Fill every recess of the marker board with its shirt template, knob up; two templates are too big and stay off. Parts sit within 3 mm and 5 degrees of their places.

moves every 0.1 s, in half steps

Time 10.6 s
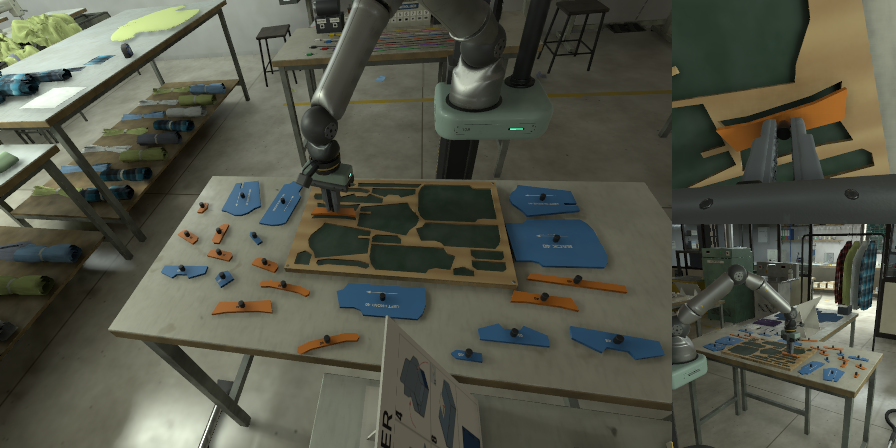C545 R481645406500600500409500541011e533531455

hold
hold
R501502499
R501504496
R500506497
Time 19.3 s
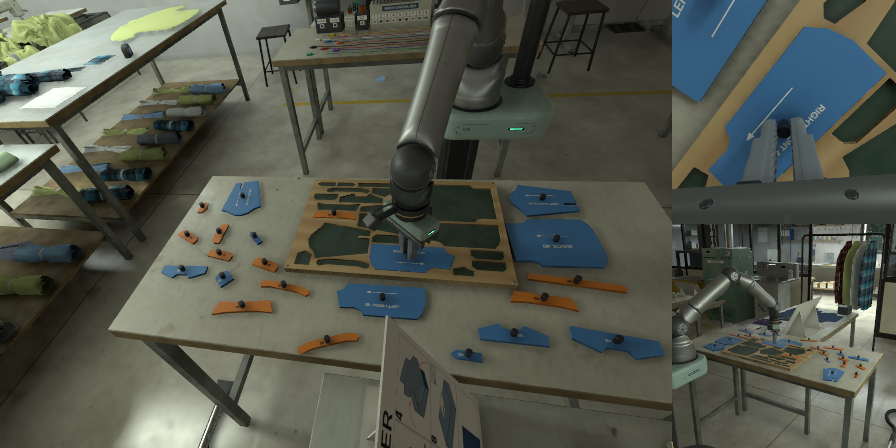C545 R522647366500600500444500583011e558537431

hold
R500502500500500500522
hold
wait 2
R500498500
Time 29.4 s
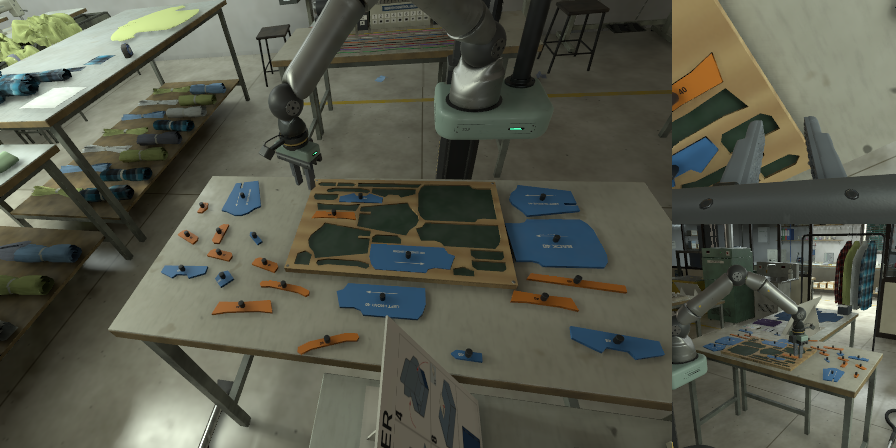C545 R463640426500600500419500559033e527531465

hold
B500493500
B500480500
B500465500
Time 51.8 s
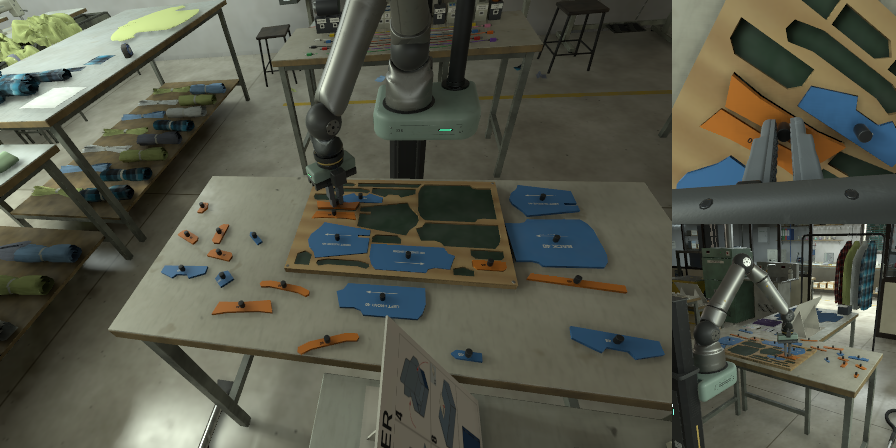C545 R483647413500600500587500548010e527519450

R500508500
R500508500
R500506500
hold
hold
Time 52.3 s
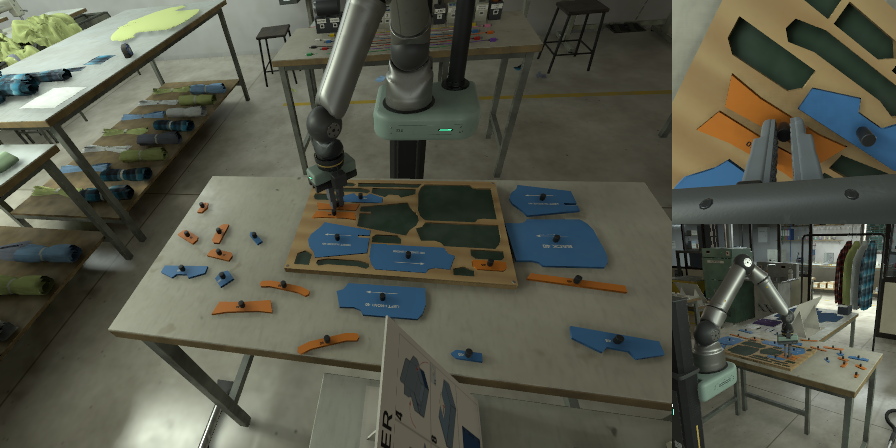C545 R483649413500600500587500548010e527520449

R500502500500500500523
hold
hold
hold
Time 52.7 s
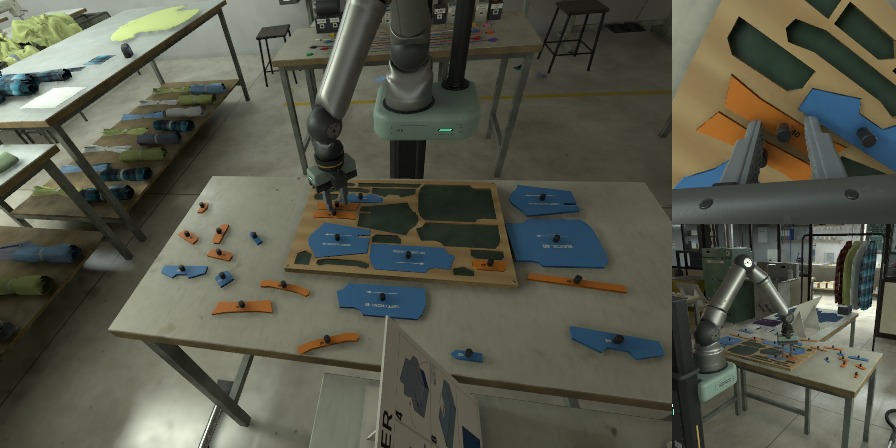C545 R483649413500600500587500549033e527520449

R500494500
R500484500
R493474499500498500500
R482466496500496500500
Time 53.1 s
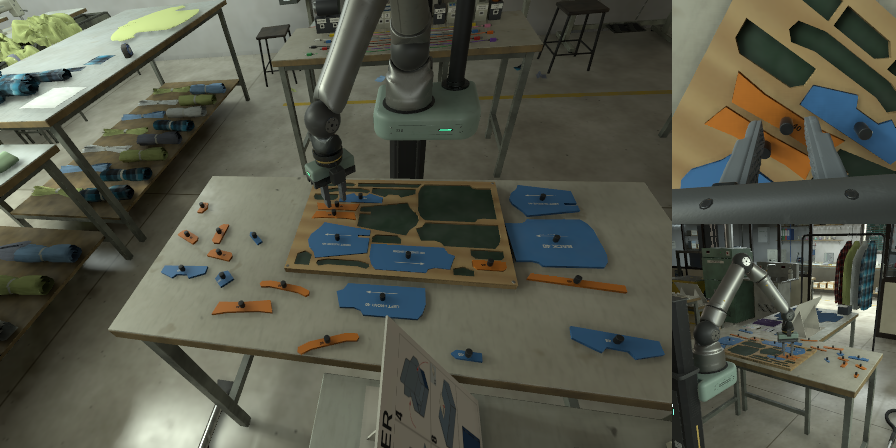C545 R482646413500600500587500549033e528518450

R459468494500490500500
R432476490500482500500
R405488487500476500500
R386496483500472500500
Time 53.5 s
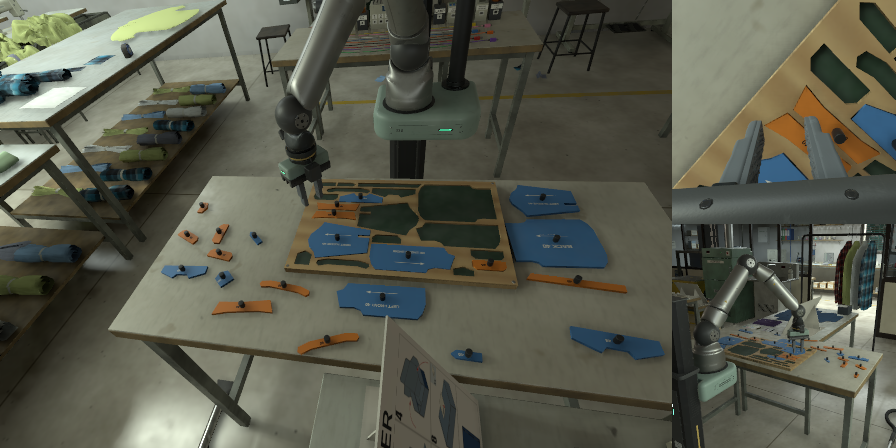C545 R465640410500600500579500562033e521520451

R376500482500470500500
R375500483500468500500
R374500482500468500500
R374500482500468500500
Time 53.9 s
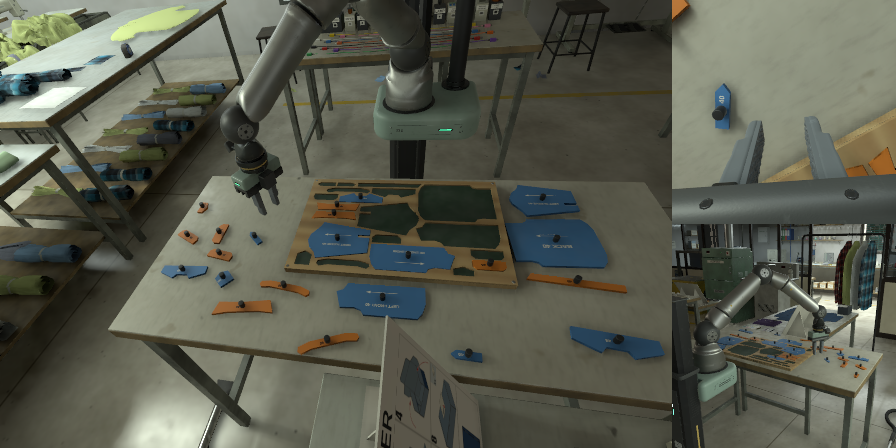C545 R440640407500600500564500577033e503531448

R375502480499468501500
R376504482499468501500
R389510483499472501500
R408516487499476501500
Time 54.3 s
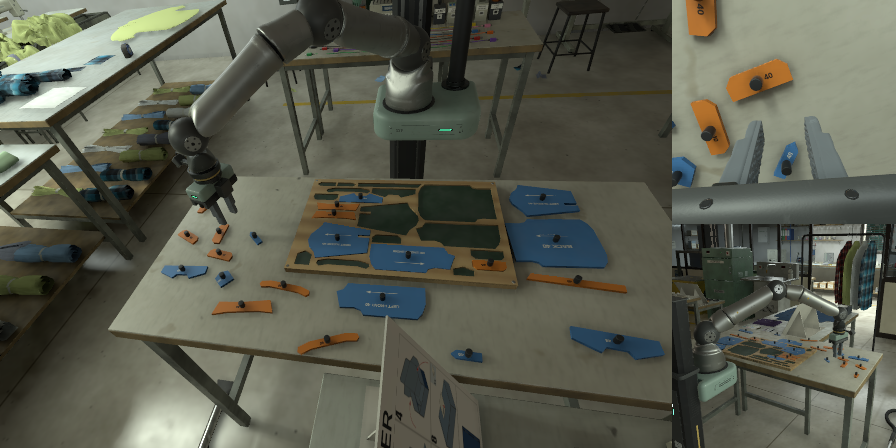C545 R411642403500600500542500591033e485549447

R436516489499484501500
R463514492499490501500
R484510496
hold
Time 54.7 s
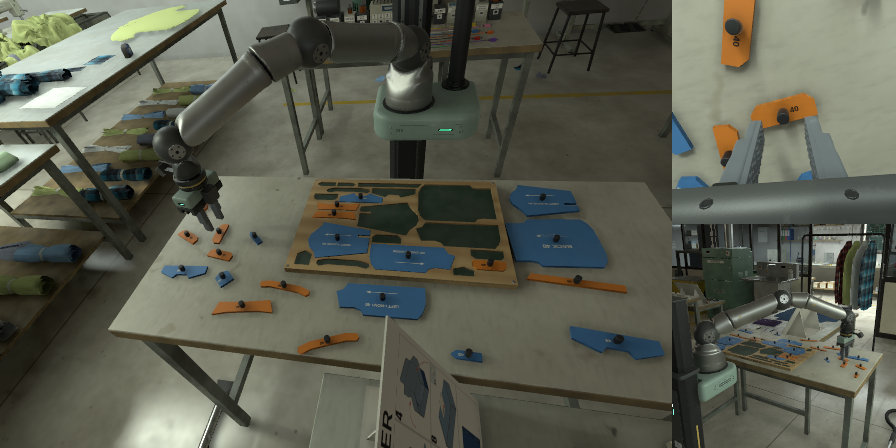C545 R404644401500600500536500593033e478560448

R499500499500500500500
hold
hold
hold
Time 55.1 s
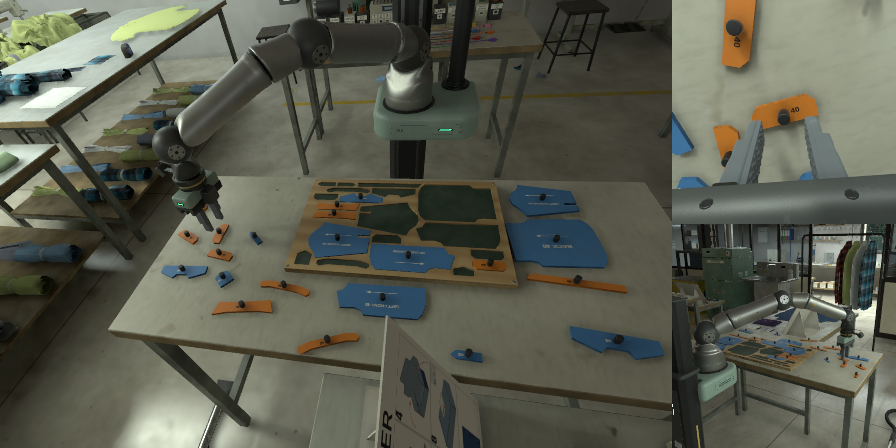C545 R404644401500600500536500593033e477560448

R500512500
R500526500
R500532500
R500528500
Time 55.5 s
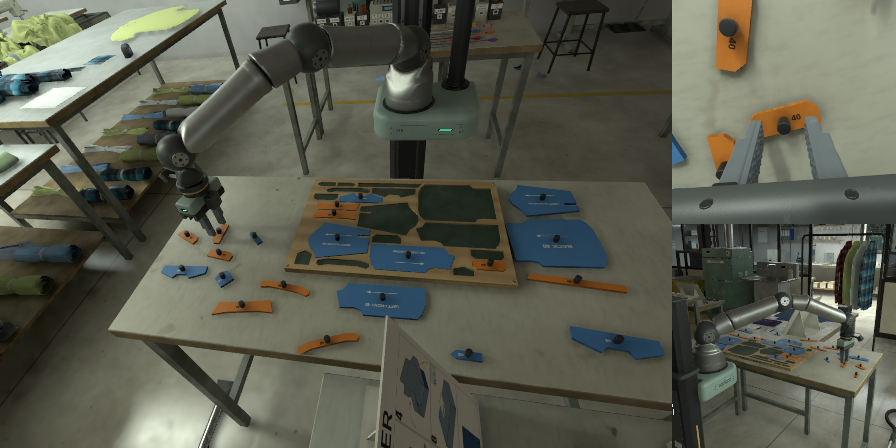C545 R404649401500600500536500593033e477562448

R500520500
R501512499
R501506499
R500502500
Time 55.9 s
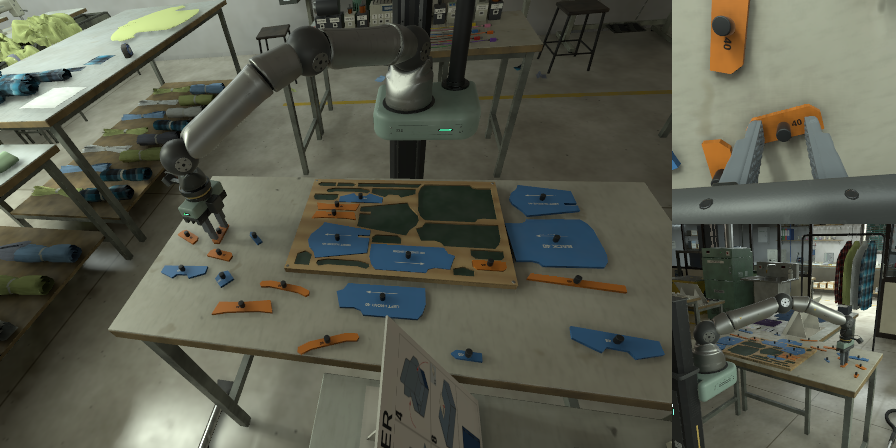C545 R404652401500600500536500593033e477564448

hold
R500500500500500500467
hold
hold
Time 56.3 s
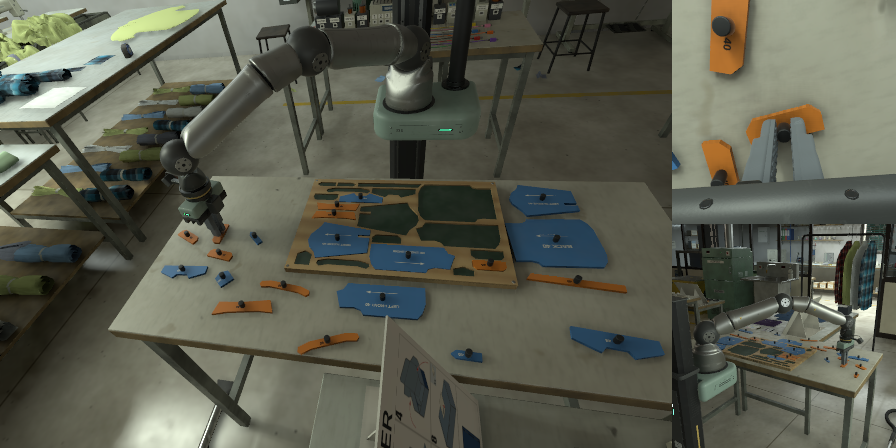C545 R404652401500600500536500593011e476564448

hold
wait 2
R503486500
R510470498500498500500
R530456492500492500500
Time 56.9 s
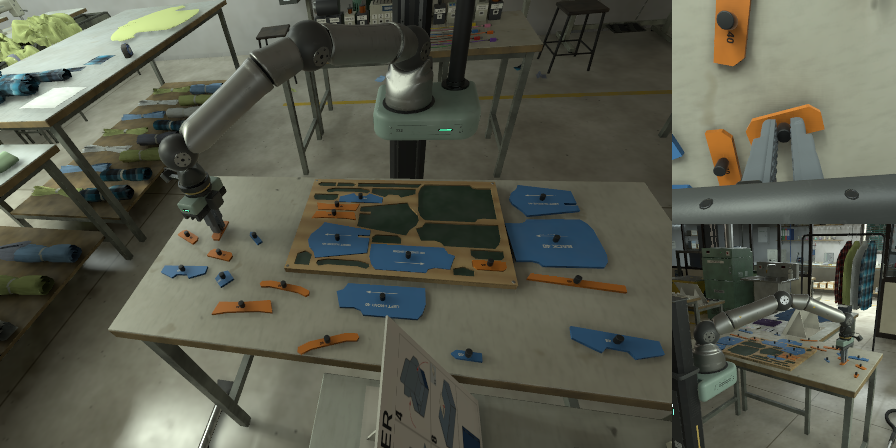C545 R405649401500600500535500594011e478561448

R552450486500484500500
R582454481500476500500
R606468476501470499500
R618484472501468499500
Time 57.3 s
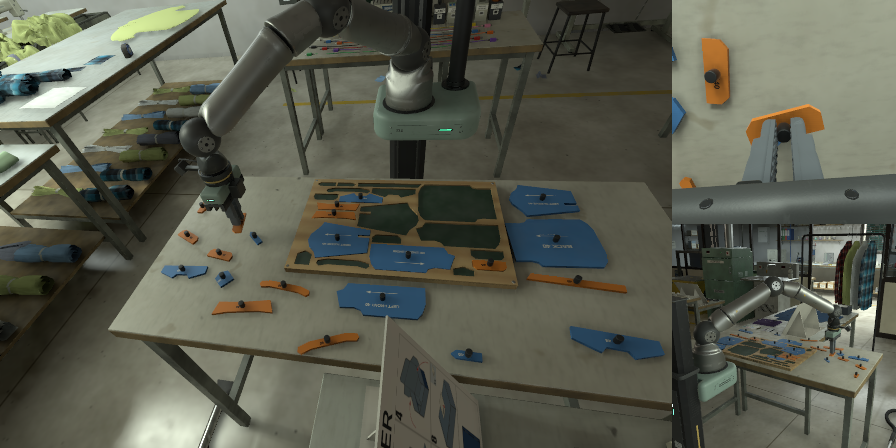C545 R425639396500600500516501599011e489545447

R621496472501466499500
R624500472500466500500
R624500472500466500500
R624498472501464499500
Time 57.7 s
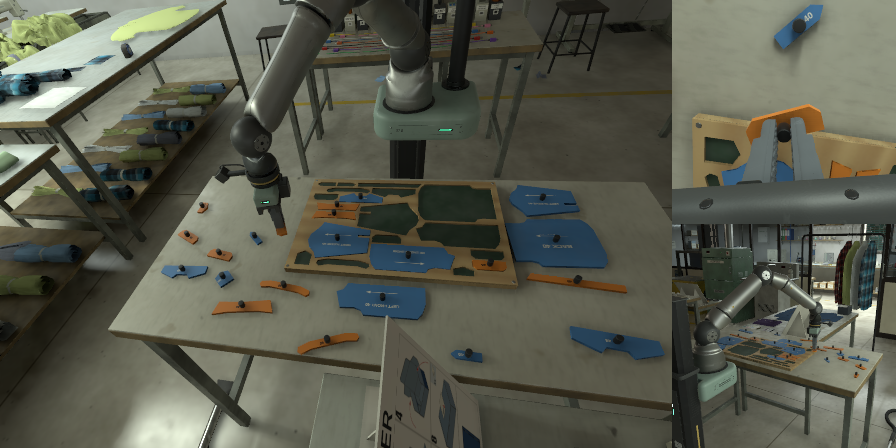C545 R453639390500600500489500599011e504533446

R624500469501464499500
R622500470500466500500
R624500472500466500500
R624500472500464500500
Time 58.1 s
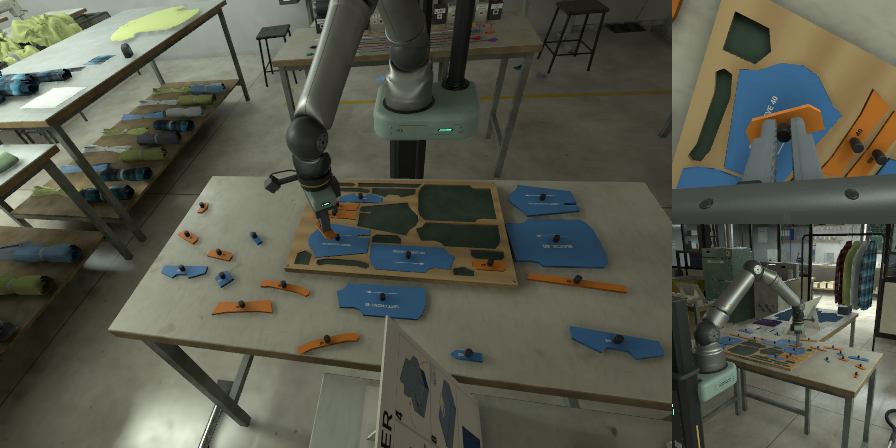C545 R480639384500600500463500593011e517526445

R624500469500466500500
R622498470501466499500
R624500472501466499500
R622500470500464500500
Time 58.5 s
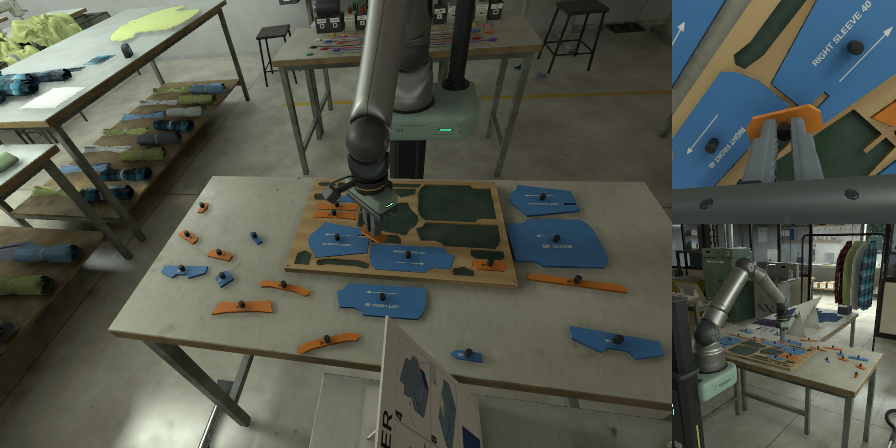C545 R504639378500600500443500582011e528524444

R625500470500464500500
R624500472500466500500
R622500470499466499500
R622500470499466499500
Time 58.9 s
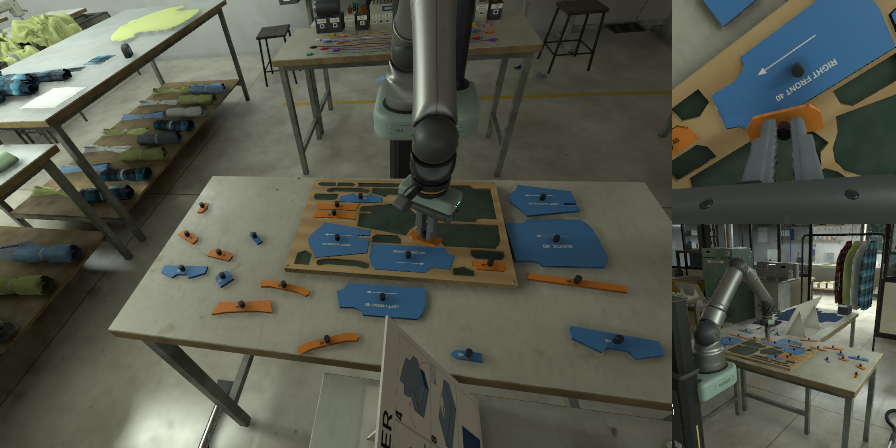C545 R535639371500600500421500561011e539524442

R622500470500466500500
R617506473500468500500
R603512476500470500500
R576520481500478500500
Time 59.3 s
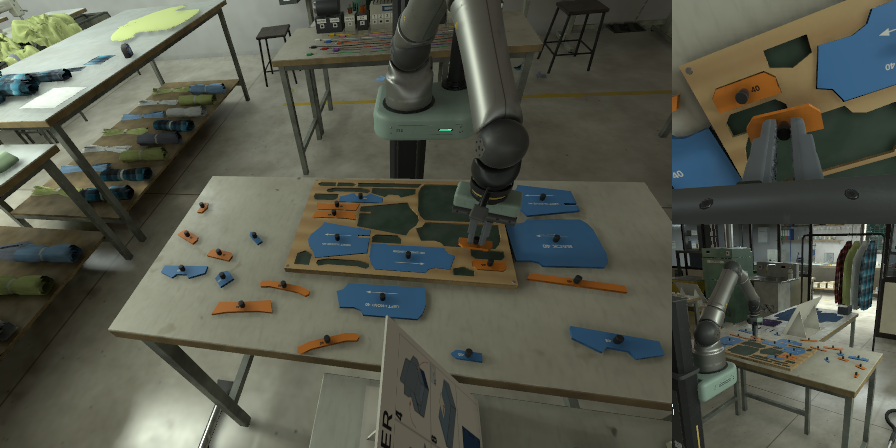C545 R559641365500600500409500541011e549528439

R551528487500486500500
R525528494499492499500
R508520497
R501512501
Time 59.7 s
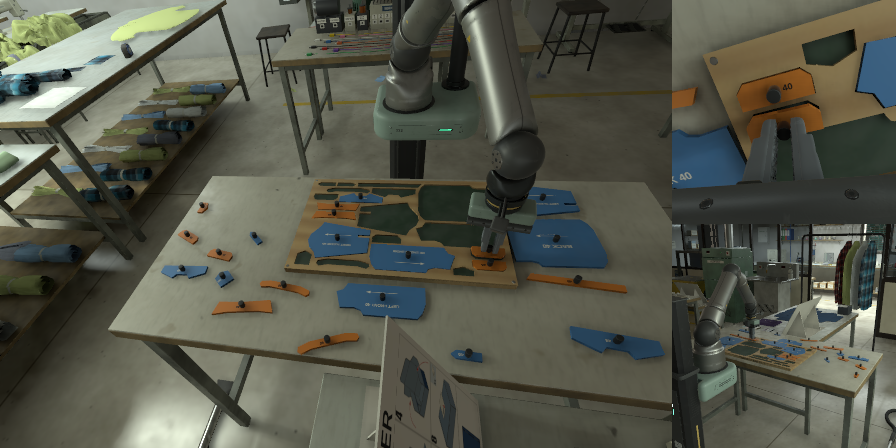C545 R564646364500600499407500536011e552532436

hold
hold
hold
R499502499500498500500
R499506499500496500500
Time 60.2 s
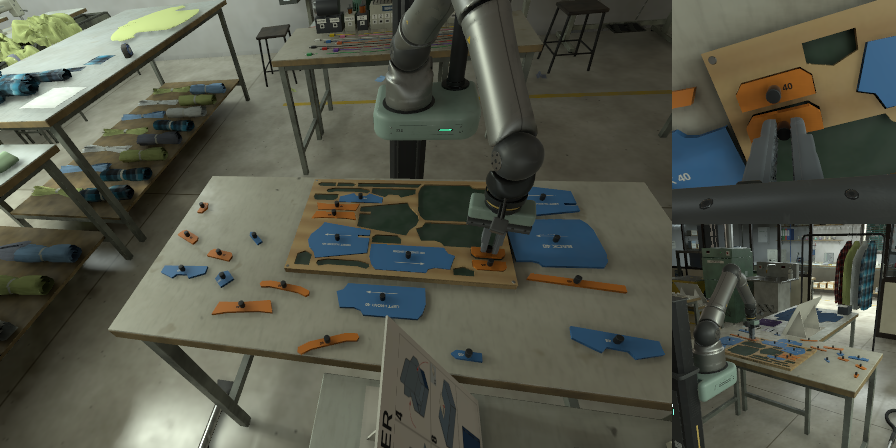C545 R564646364500600499407500536011e552532435

R499508499
R500508500e491506495
R500506500
R500506500
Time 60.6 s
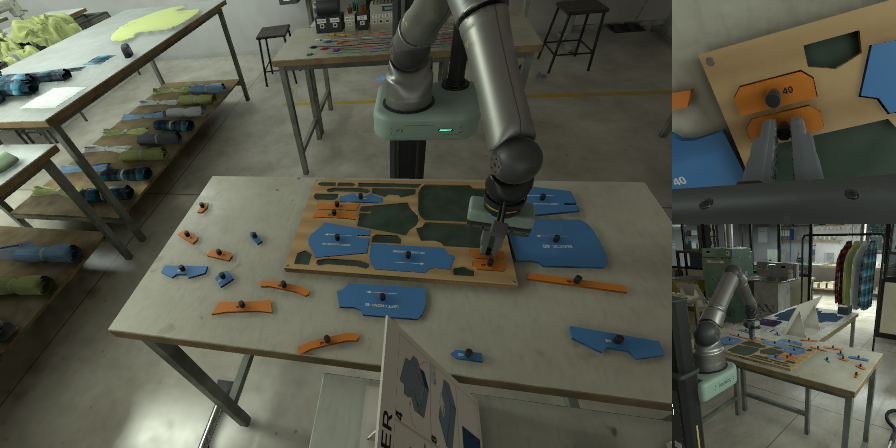C545 R563648364500600499406500535011e551533435

hold
hold
R500500500
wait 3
R500500500500500500522
hold
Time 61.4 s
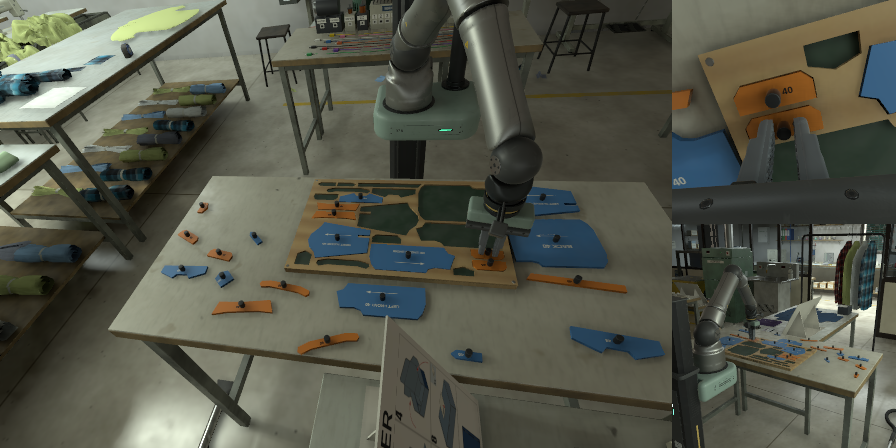C545 R563648364500600499406500535031e551533435

hold
hold
R500498500
R501490499
R507480501500502500500
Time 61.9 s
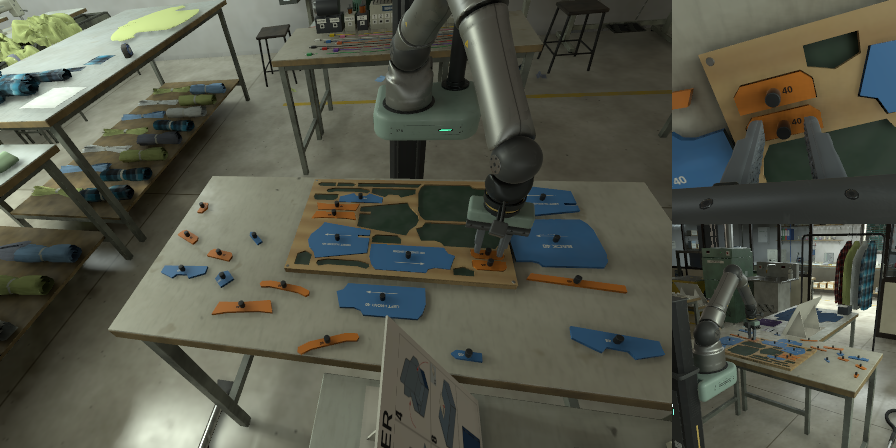C545 R563648364500600499406500535033e551533435

R520470502500510500500
R540466508501524501500
R565476513501544501500
R592488519500560500500
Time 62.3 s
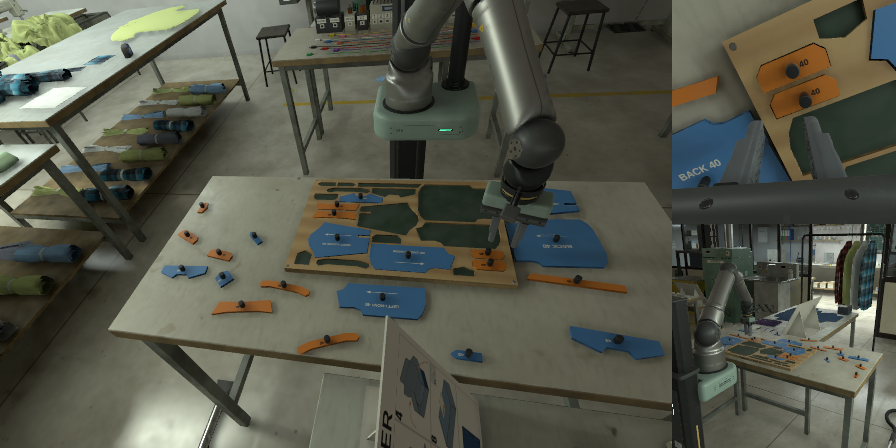C545 R572641366500600500414500552033e557530438

R615498521500572500500
R617506523500574500500
R602514520500566500500
R575516514500550500500
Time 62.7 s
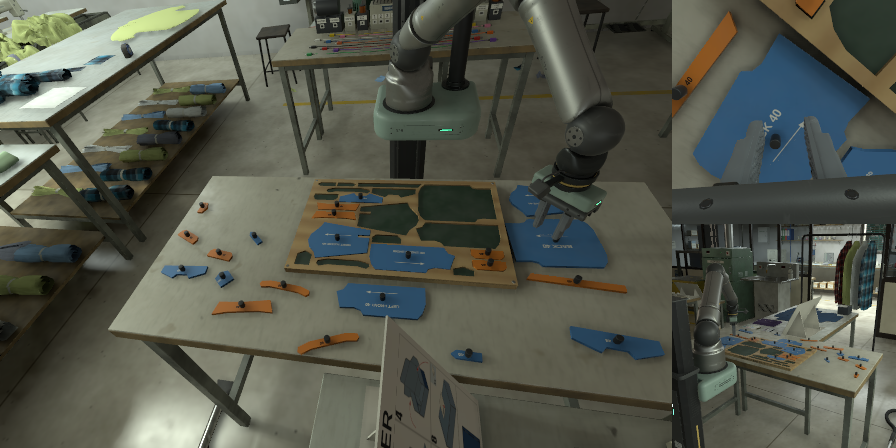C545 R596642371500600500452500588033e574532442

R544514509500530500500
R521510504499514499500
hold
hold
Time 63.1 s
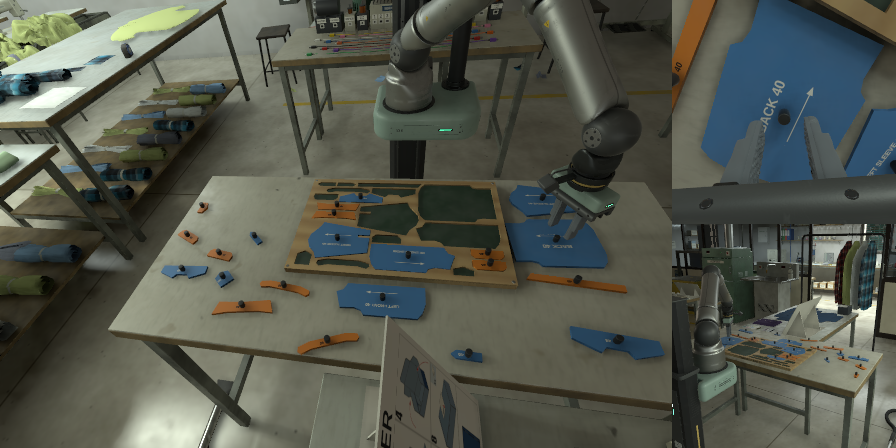C545 R603644372500600500466500594033e579534442

R500500500500500500500
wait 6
R499512501
R499524501
R500530500
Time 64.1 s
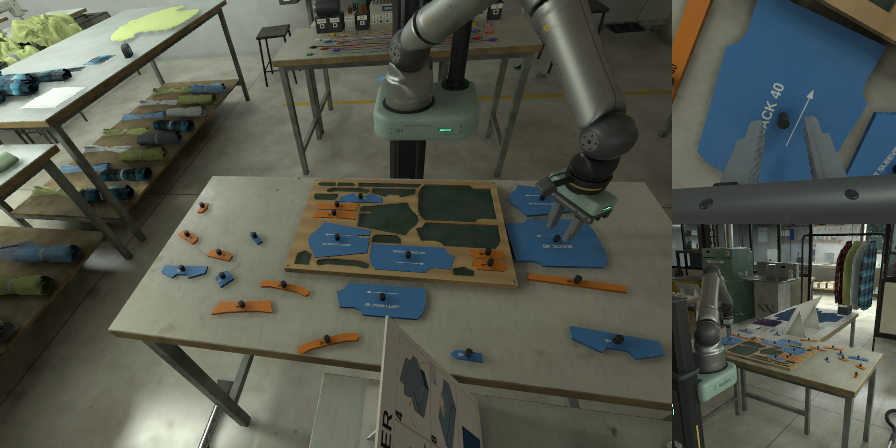C545 R602647372500600500466500594033e579535442

R501528499
R500522500
R500514500
hold
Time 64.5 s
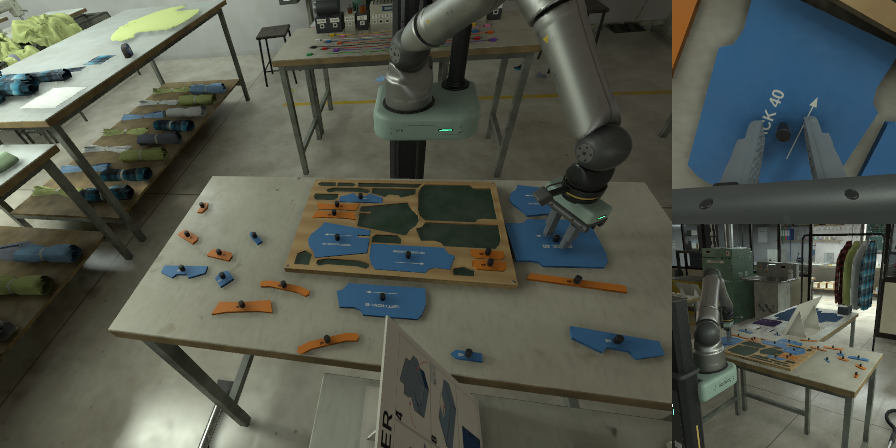C545 R602652372500600500466500594033e580538440

hold
R500500500500500500467
hold
hold
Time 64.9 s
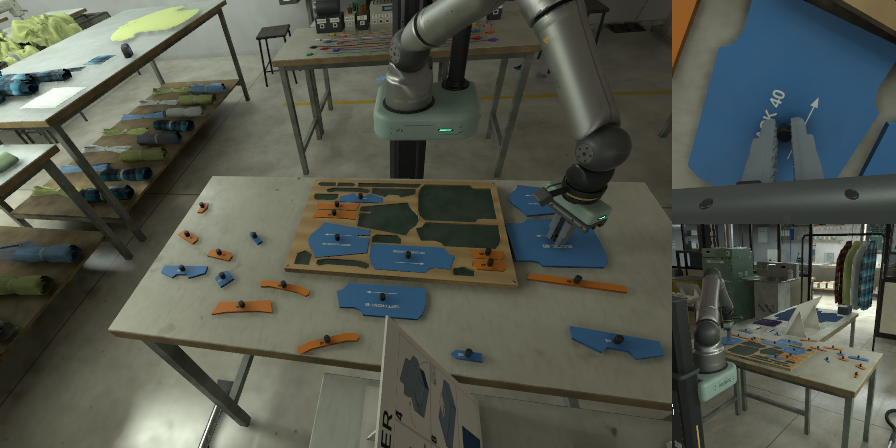C545 R603652372500600500466500594011e580538440

hold
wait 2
R500486500
R500470500
R499454501500498500500
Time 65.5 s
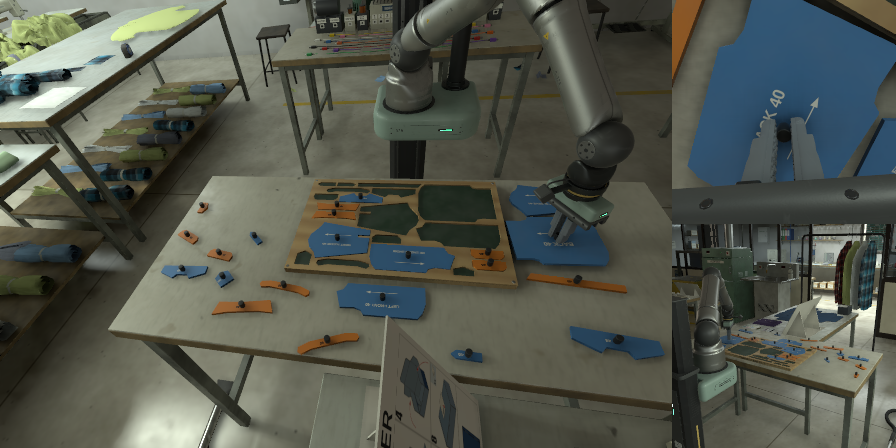C545 R603650372500600500466500594011e579536441

R496448502500494500500
R490454507500480500500
R482468516500464500500
R471484522500446500500
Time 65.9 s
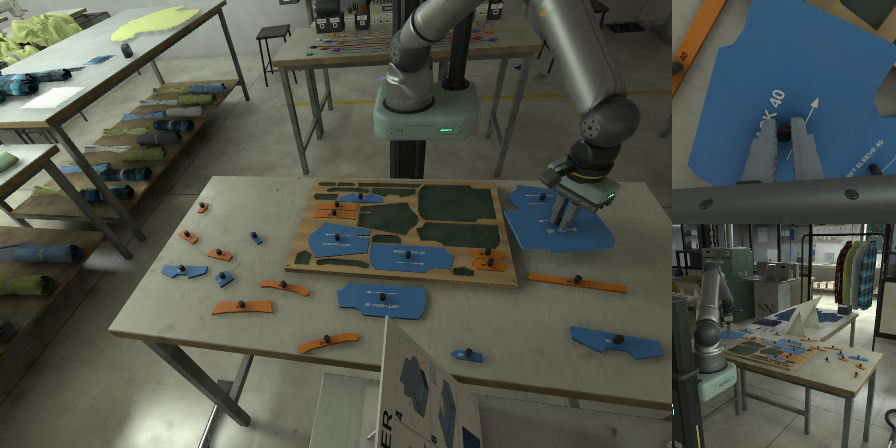C545 R601640373500600499455501589011e576530445

R464494526500430500500
R458498532501422501500
R458498535501420501500
R458500535501418499500
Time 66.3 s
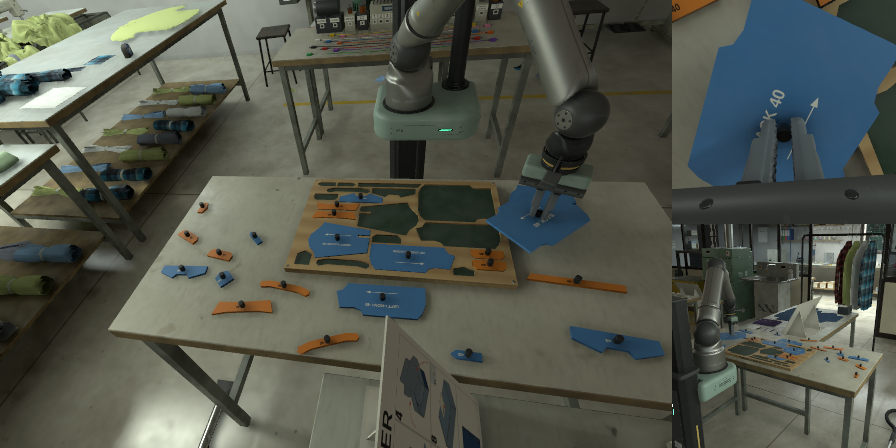C545 R592639380500600500412500547011e566524447

R457500534501416499500
R457498534500416500500
R457498534500418500500
R457500534501418501500
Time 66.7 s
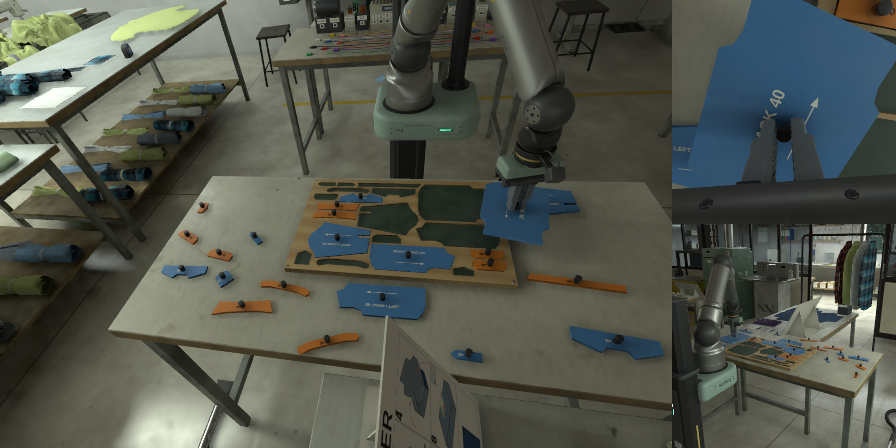C545 R582639388501600500401501485011e555519449

R457500534501418501500
R458500535500416500500
R457498534500416500500
R457498534500418500500
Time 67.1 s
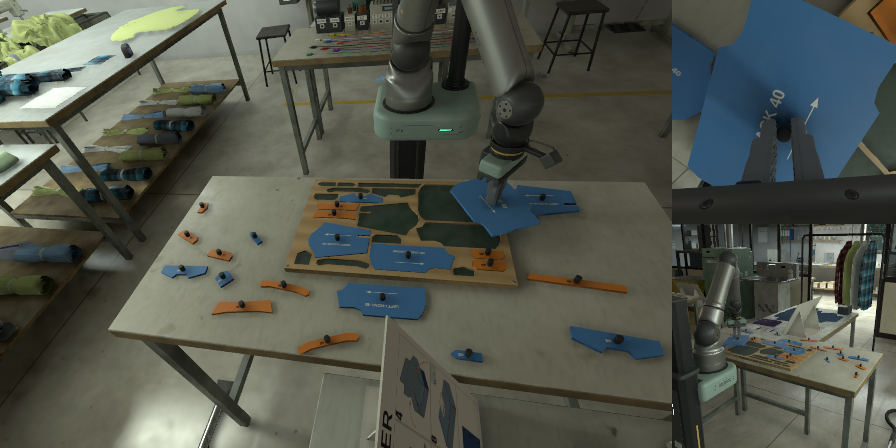C545 R573639395500600500430500429011e545515452

R458498532500418500500
R457500534500416500500
R457500534500418500500
R461504532500424500500
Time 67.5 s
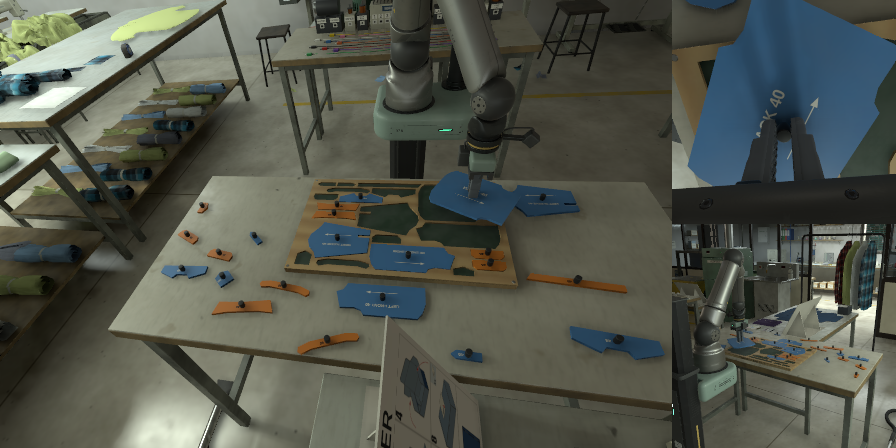C545 R564639402500600500478500402011e535513456

R464510529501432501500
R474520522501448501500
R483528515500464500500
R490526507500482500500
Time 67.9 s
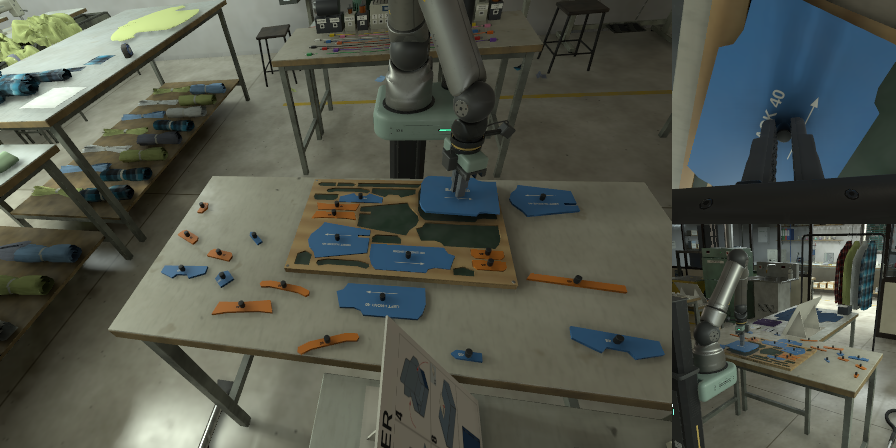C545 R557643408500600500526500404011e529514456

R496518502500494500500
R500510500
hold
hold
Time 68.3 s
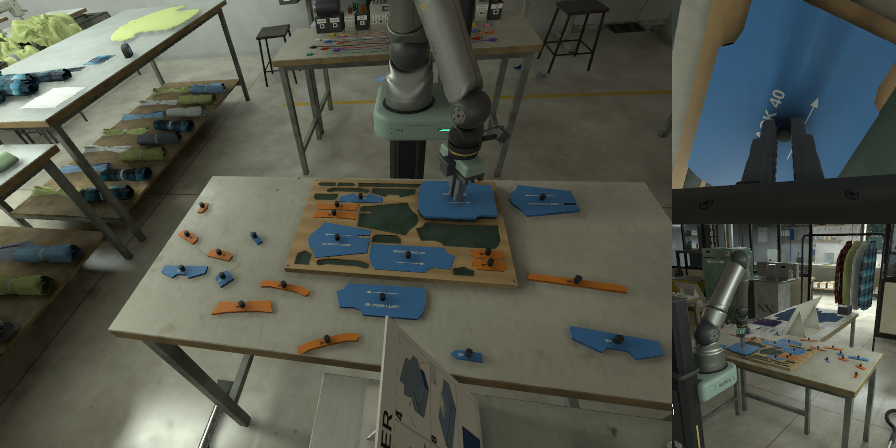C545 R557646408500600500529500404011e529515454

hold
R500504500
R500510500
R500510500
R500508500
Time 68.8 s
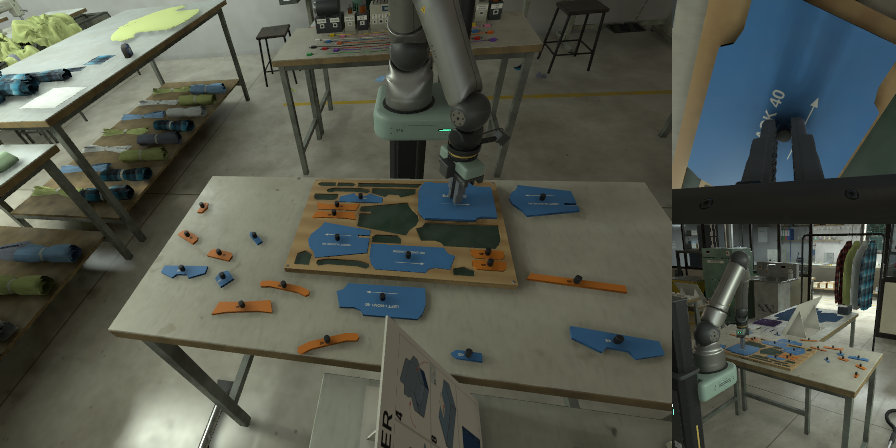C545 R557648408500600500529500404011e529516453

R500506500
R500506500
hold
hold
R500500500
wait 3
